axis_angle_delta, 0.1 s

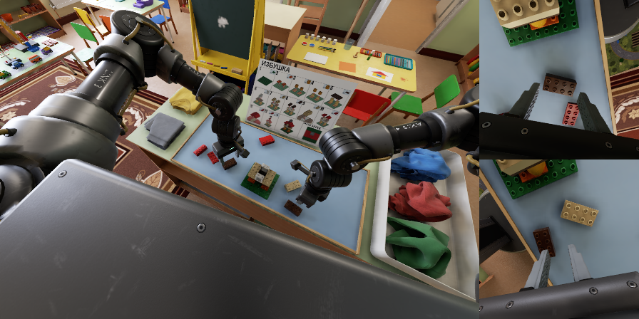R 363 -139 89, 0 0 -100, 94 -33 0, 31. L 435 174 80, -1 0 -100, -77 63 1, 63. Base. Camera 128 22 669, 47 16 -87, 33 -95 0

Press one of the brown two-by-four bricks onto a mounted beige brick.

right position: 0.0 0.0 0.0
left position: 0.1 0.6 -0.8; rotation: -0.07 -0.11 -0.99 1.5
base: 0.0 0.0 0.0
